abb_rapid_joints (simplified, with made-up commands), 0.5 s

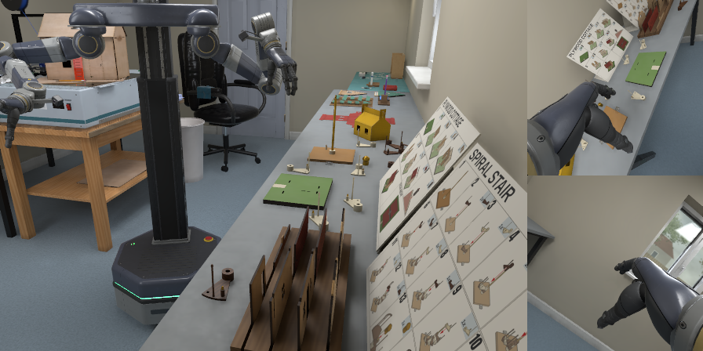R joints 81 79 -116 109 -29 -44 111, 560 -358 168, 69 -13 -71, 70 -12 70, 96, tips 15 -12 123, 24 105 124, 6 106 125, -10 40 66, -22 39 60. L joints 94 63 -51 119 56 -103 29, 360 451 243, 2 -1 -100, -87 -49 -1, 96, tips 15 12 123, 24 -105 124, 6 -106 125, -10 -40 66, -22 -39 60. Torso joints 561. Base. Camera 1698 222 438, -93 12 -35, 13 99 0
T_ROB_R: MoveAbsJ [81.0,79.5,-116.1,108.8,-29.0,-44.2,110.7], v10, fine, tool0;
T_ROB_R: g_MoveTo 96.0;
T_ROB_R: Set_thumb [15.0,-12.3,123.0];
T_ROB_R: Set_index [23.7,105.4,124.3];
T_ROB_R: Set_middle [6.1,106.3,125.3];
T_ROB_R: Set_ring [-10.0,39.8,66.1];
T_ROB_R: Set_little [-21.6,38.9,59.6];
T_ROB_L: MoveAbsJ [94.3,63.1,-51.5,119.2,56.3,-102.7,29.1], v10, fine, tool0;
T_ROB_L: g_MoveTo 96.0;
T_ROB_L: Set_thumb [15.0,12.3,123.0];
T_ROB_L: Set_index [23.9,-105.4,124.4];
T_ROB_L: Set_middle [5.9,-106.1,125.3];
T_ROB_L: Set_ring [-10.0,-39.8,66.2];
T_ROB_L: Set_little [-21.6,-38.9,59.7];
Set_torso [561.1];
Set_base [0.0,0.0,0.0];

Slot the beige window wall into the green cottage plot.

T_ROB_R: MoveAbsJ [67.7,71.1,-113.7,113.4,-25.8,-62.0,100.7], v300, fine, tool0;
T_ROB_R: Set_thumb [14.9,-12.0,123.1];
T_ROB_R: Set_middle [5.4,106.3,125.3];
T_ROB_R: Set_ring [-10.1,39.9,66.8];
T_ROB_R: Set_little [-21.6,39.1,59.6];
T_ROB_L: Set_thumb [15.0,11.9,123.1];
T_ROB_L: Set_index [23.5,-105.5,124.3];
T_ROB_L: Set_middle [5.5,-106.2,125.3];
T_ROB_L: Set_ring [-10.0,-39.9,66.2];
T_ROB_L: Set_little [-21.6,-39.1,59.6];
